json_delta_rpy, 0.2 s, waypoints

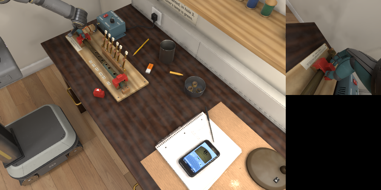R 531 1 74, 19 1 -98, -1 100 1, 27, tips 12 20 104, 18 59 106, 4 59 106. Base. Camera 239 -949 884, 33 45 -83, 80 -60 0

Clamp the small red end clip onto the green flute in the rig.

{"arm": {"position": {"x": -0.6, "y": -0.5, "z": 0.6}, "thumb": {"thumb_x": 0.1, "thumb_y": -0.4, "thumb_z": 0.0}, "index": {"index_x": 0.0, "index_y": 1.0, "index_z": 0.0}, "middle": {"middle_x": 0.0, "middle_y": 0.1, "middle_z": 0.0}}, "base": {"forward": 0.1, "left": -0.1, "turn_left": 0.0}}
